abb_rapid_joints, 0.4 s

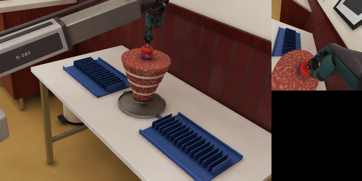R joints 28 104 268 31 -83 -57, 782 -270 368, 1 -1 -100, 86 51 0, 35, tips 16 20 122, 24 70 123, 7 69 123, -8 28 64, -17 31 56. Torso joints 632. Base. Camera -418 -869 886, 76 40 -52, 51 -86 7
MoveAbsJ [27.7,103.6,267.7,30.9,-82.8,-57.1], vmax, fine, tool0;
g_MoveTo 34.9;
Set_thumb [15.6,19.5,122.0];
Set_index [23.5,70.2,123.4];
Set_middle [6.8,68.5,123.1];
Set_ring [-7.8,28.4,64.2];
Set_little [-16.7,31.2,56.1];
Set_torso [632.1];
Set_base [0.0,0.0,0.0];

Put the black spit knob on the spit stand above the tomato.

MoveAbsJ [27.7,102.9,264.4,30.9,-81.9,-57.6], vmax, fine, tool0;
g_MoveTo 19.6;
Set_thumb [17.6,38.7,117.0];
Set_index [21.9,58.2,121.2];
Set_middle [6.6,60.2,120.6];
Set_ring [-8.1,28.6,63.1];
Set_little [-16.6,30.8,57.2];
Set_base [0.0,0.1,0.0];
